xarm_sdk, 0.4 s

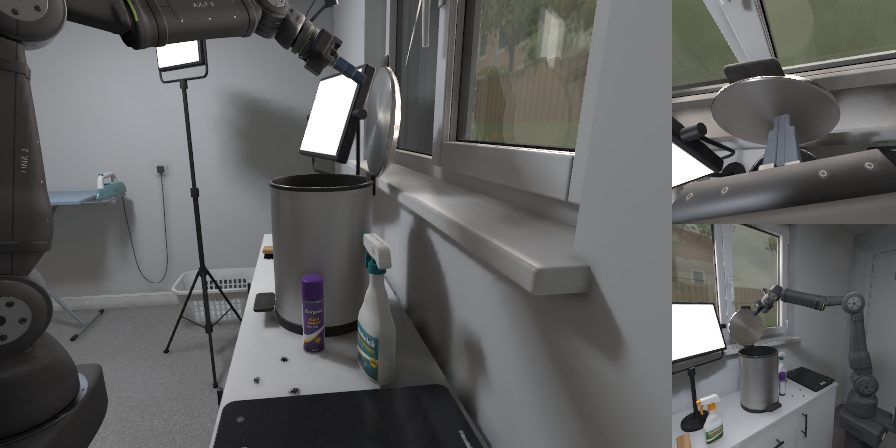R 604 307 1370, 84 10 -53, 14 -99 4, 0. Camera 456 -556 1268, 11 96 -25, 99 -11 -1
arm.set_servo_cartesian([604.3, 306.7, 1370.0, 176.0, -58.1, 11.3])
arm.set_gripper_position(0)

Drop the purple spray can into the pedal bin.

arm.set_servo_cartesian([553.6, 253.6, 1311.2, 172.6, -49.5, 28.3])
arm.set_gripper_position(387)
